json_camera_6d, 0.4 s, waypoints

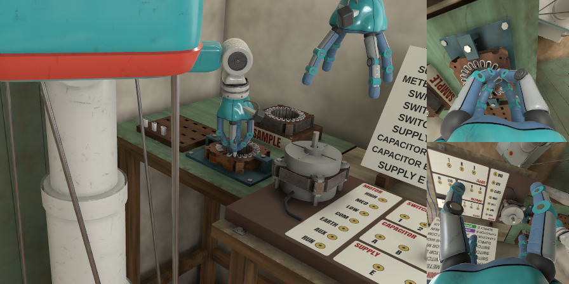R 218 -105 805, -6 92 40, -28 -40 87, 126, tips 0 -73 123, 72 0 123, 0 72 123, -72 0 123. L 51 8 1167, 2 90 44, -21 43 -88, 7, tips 0 10 122, 6 0 122, 0 -11 122, -8 0 122. Base. Camera 534, 6 -92 -40
{"right": {"position": [0.218, -0.105, 0.805], "rotation": [-0.958, 0.060, -0.281, -0.281, -0.398, 0.873], "gripper": 0.126, "thumb": [0.000, -0.073, 0.123], "index": [0.072, 0.000, 0.123], "middle": [0.000, 0.072, 0.123], "ring": [-0.072, 0.000, 0.123]}, "left": {"position": [0.051, 0.008, 1.167], "rotation": [0.977, 0.078, -0.197, -0.211, 0.431, -0.877], "gripper": 0.007, "thumb": [0.000, 0.010, 0.122], "index": [0.006, 0.000, 0.122], "middle": [0.000, -0.011, 0.122], "ring": [-0.008, 0.000, 0.122]}, "base": [0.000, 0.000, 0.000]}

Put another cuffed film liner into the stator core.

{"right": {"position": [0.218, -0.104, 0.806], "rotation": [-0.958, 0.059, -0.281, -0.281, -0.397, 0.873], "gripper": 0.126, "thumb": [0.000, -0.073, 0.123], "index": [0.072, 0.000, 0.123], "middle": [0.000, 0.072, 0.123], "ring": [-0.072, 0.000, 0.123]}, "left": {"position": [0.048, 0.026, 1.174], "rotation": [0.977, 0.083, -0.195, -0.212, 0.428, -0.879], "gripper": 0.000, "thumb": [0.000, -0.011, 0.108], "index": [-0.021, 0.000, 0.100], "middle": [0.000, 0.018, 0.100], "ring": [0.021, 0.000, 0.098]}, "base": [0.000, 0.000, 0.000]}
